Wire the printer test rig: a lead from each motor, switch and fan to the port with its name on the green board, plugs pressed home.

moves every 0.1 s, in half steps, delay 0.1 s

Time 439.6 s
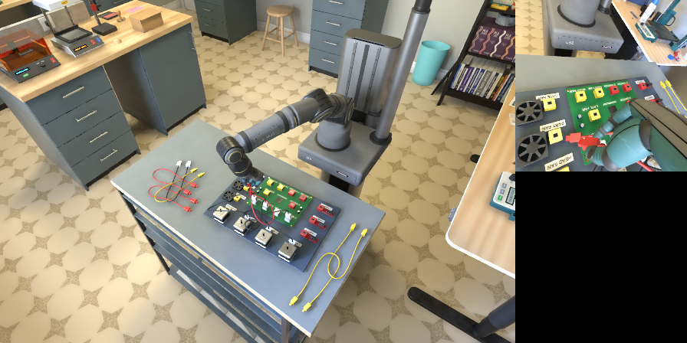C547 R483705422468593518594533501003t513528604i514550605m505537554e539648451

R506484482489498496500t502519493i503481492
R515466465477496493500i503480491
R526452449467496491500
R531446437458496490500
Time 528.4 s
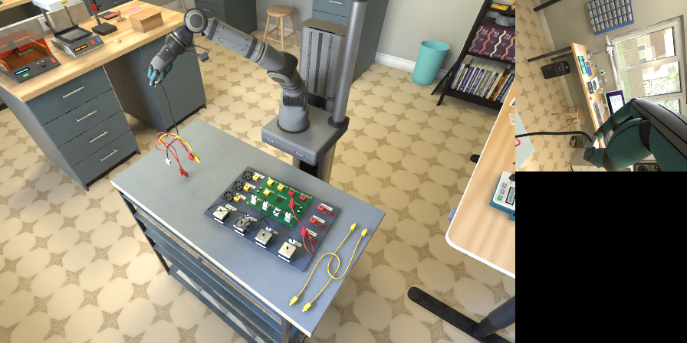C547 R417626462450585513448483416006t512526605i513550605m505538553e516634489

R526500513505482496500
R526502513505482496500
R527502514505482496500
R527502514506482498500
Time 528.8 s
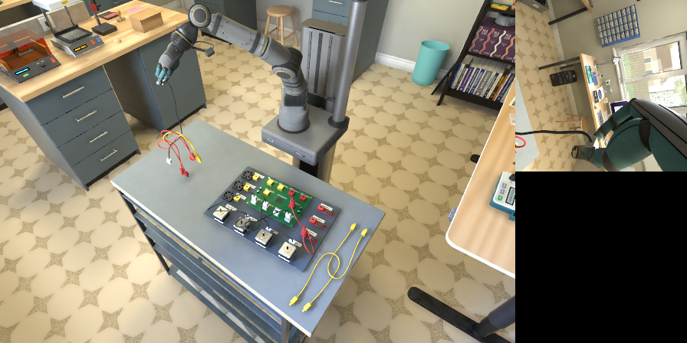C547 R423627464450586510459487410006t512526605i513550605m505538553e520631492

R527502514506482498500
R526502513506484498500t503521492
R526500513506484495500
R526500513506484495500
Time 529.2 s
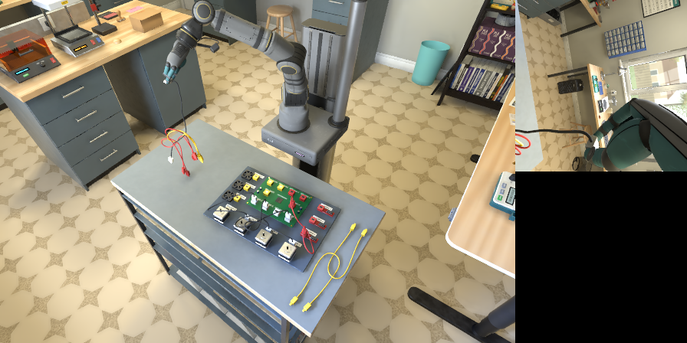C547 R427627466450586508467489406006t512526605i513550605m505538553e523629494

R527500514505482496500
R527502514505482496500
R527502514505482496500
R524502514507484497500e508494509
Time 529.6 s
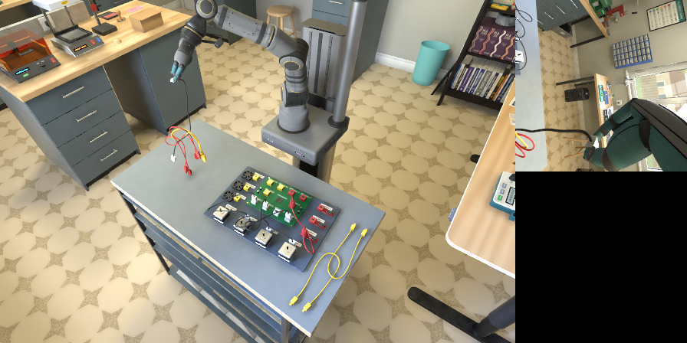C547 R433627469451587505479494402006t513526605i513550605m505538553e526627498

R526500513506484498500e508496507
R526500513506482498500
R526500513505482496500
R527502514505482496500
